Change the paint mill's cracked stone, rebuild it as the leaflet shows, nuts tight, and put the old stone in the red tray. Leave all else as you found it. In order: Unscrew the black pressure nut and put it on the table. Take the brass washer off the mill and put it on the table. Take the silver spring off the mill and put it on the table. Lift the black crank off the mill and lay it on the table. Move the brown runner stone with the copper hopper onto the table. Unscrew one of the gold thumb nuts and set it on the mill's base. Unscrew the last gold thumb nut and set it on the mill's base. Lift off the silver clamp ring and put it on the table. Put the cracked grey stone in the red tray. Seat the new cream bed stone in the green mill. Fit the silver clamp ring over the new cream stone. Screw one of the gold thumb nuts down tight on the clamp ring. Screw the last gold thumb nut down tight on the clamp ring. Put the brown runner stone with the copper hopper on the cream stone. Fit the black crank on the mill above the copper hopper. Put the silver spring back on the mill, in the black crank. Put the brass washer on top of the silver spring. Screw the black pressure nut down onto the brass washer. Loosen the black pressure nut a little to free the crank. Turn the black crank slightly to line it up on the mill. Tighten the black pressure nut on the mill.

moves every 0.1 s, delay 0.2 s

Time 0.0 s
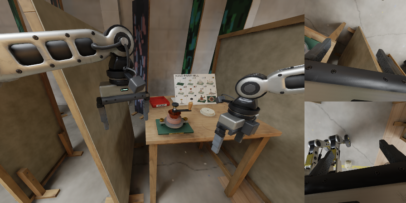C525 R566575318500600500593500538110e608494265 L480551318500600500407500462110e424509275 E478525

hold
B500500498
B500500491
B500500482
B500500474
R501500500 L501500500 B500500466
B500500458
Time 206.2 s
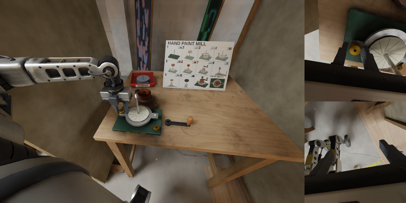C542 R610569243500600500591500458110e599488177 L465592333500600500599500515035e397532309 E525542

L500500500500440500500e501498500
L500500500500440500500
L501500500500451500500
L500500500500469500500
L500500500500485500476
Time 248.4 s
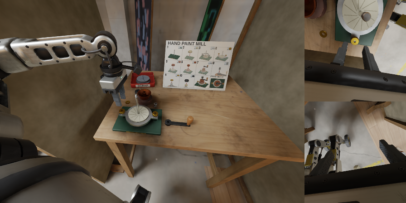C542 R610570243500600500591500458110e600488176 L465581333500600500488500401036e397526309 E525542

L499521500
L500512500501500500500
L500507500
L500503500
hold
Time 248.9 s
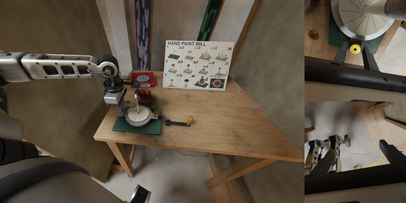C542 R610570243500600500591500458110e600488176 L464592333500600500490500400036e397528309 E525542

hold
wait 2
L501500500499501500475
hold
L500500500
hold
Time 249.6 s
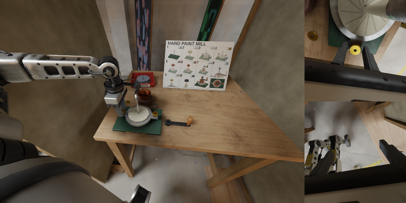C542 R610570243500600500591500458110e600488176 L465593333500600499489499401023e397528309 E525542

L500500500500501500500
L500500500500507500500
L500500500500515500500
L500500500500519500500
L500500500500494500500
L500500500500486500500
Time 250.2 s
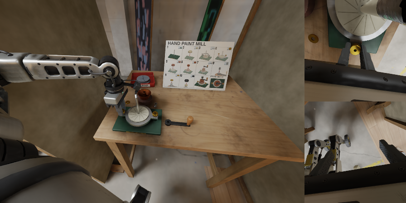C542 R610570243500600500591500458110e600488176 L465593333500600499477499403023e397529309 E525542

hold
hold
hold
L500500500500498500513
L500499500
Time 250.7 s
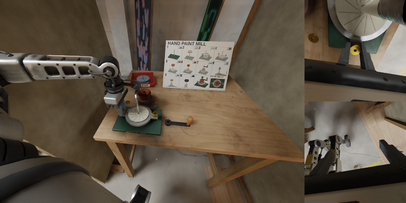C542 R610570243500600500591500458110e600488176 L465593333500600500485500401023e397529309 E525542

L500495500
L500490501500500500500
L502485503500502499500
L505483507500505497500
L512485516498511492500
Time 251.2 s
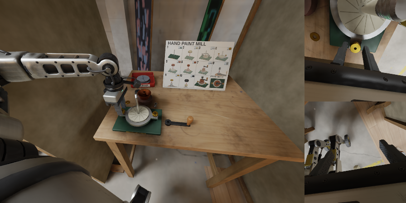C542 R610570243500600500591500458110e600488176 L465589333501600500485500401036e397528309 E525542

L520490526496519487540
L527495536493526484540
L530497541491530482540e530497525
L529499539490529482537
L525500534490526485500
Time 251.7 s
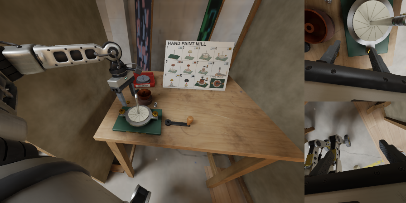C542 R610570243500600500591500458110e600488176 L476583349522596485449498414078e405527316 E525542

L521501530490523488500
L518501526490520490500
L515502522491517493500
L510501516494513495500
L506501510496508497500
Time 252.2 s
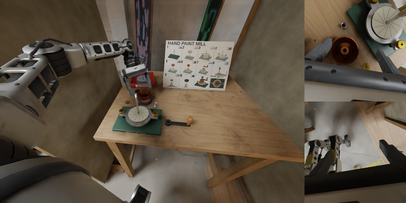C542 R610569243500600500591500458110e600488176 L488584364530584455418498443106e431531329 E525542

L502500505
hold
L499500500501500500500
hold
L500500501
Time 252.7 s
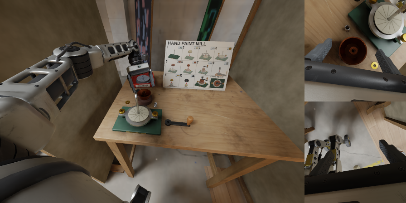C542 R610569243500600500591500458110e600488176 L489584367529582450414499449106e440533331 E525542

hold
hold
L500506500
L500513500
L500522500500501499500
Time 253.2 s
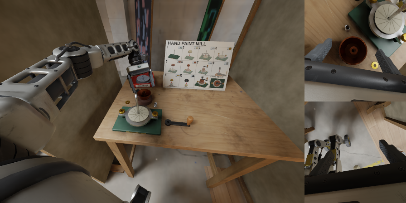C542 R610570243500600500591500458110e600488176 L489585367529582450414499449106e440533331 E525542

L500529500
L500530500
L500527500
L500521500
L500515500
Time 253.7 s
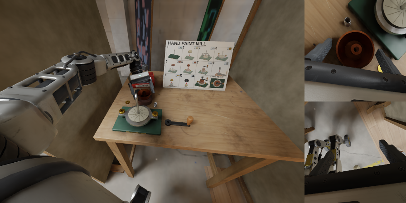C542 R610570243500600500591500458110e600488176 L489599367529582450413500450106e442540331 E525542

L500508501
L500505500
L500502500
hold
L501500500500500500474
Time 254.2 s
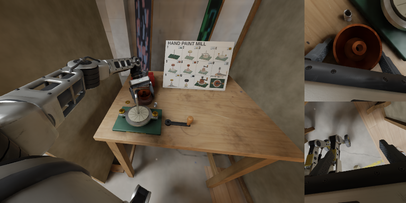C542 R610570243500600500591500458110e600488176 L489603367529582450413500450106e443543331 E525542

L501500500
hold
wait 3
L500494500
L500487500
L500474499
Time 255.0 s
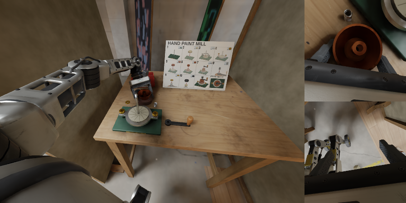C542 R610570243500600500591500458110e600488176 L489603367529582450413500450091e443543331 E525542

L499462497
L498451491e480473499
Re500498501 L498446484e475471496
L497446477e472473493
L496449471
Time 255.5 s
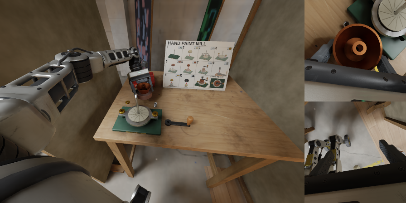C543 R610570243500600500591500458110e600488176 L489586364529582450413500450091e434532329 E525542

L496452465
L495456460
L494464456
L495472455
L496486460
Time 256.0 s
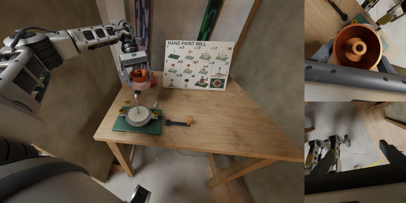C542 R610569243500600500591500458110e599488176 L486560346529582451414500450091e417523323 E525542

L496499469
L498507482e489501493
L499509493
L500505498
L500501500
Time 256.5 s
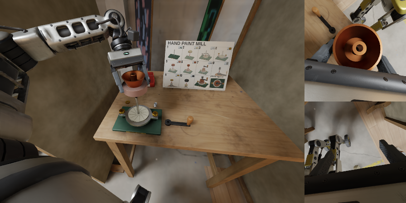C542 R610569243500600500591500458110e600488176 L485558329529582450413500450091e409523318 E525542

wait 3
L500499500
L500500500
L500502500
L500503500
L500504500
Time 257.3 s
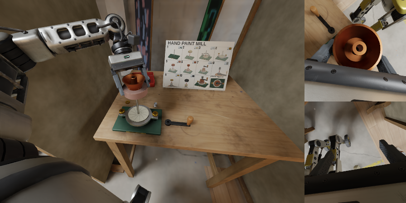C542 R610569243500600500591500458110e599488176 L485559329529582450413500450091e409523318 E525542

L500504500
L500504500
L499504500
L499504500
L500504500
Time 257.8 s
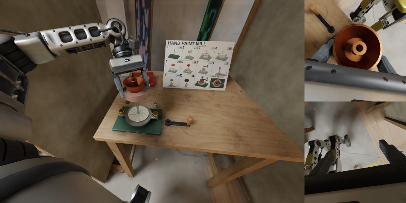C542 R610569243500600500591500458110e599488176 L485563329529582450413500450091e408524318 E525542

L500504500
L500504500
L500504500
L500504500
L500504500
